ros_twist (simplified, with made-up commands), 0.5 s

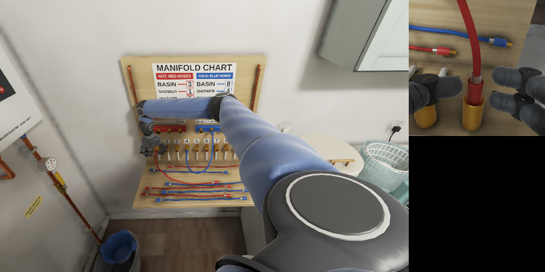R 935 -523 161, 16 -15 -98, 71 70 1, 29, tips 0 -27 159, 15 25 160, -15 25 160. Base. Head -48 37. Camera 117 -74 967, 53 -59 -60, -74 -67 0

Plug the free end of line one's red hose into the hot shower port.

twist: {linear: {x: -0.081, y: 0.050, z: 0.045}, angular: {x: 0.00, y: -0.03, z: -0.34}}
gripper: {position: 0.030}
thumb: {thumb_x: 0.000, thumb_y: 0.003, thumb_z: -0.003}
index: {index_x: 0.000, index_y: 0.000, index_z: 0.000}
middle: {middle_x: 0.000, middle_y: 0.000, middle_z: 0.000}
cmd_vel: {linear: {x: 0.000, y: 0.000}, angular: {z: 0.000}}
head: {pan: 0.00, tilt: 0.00}
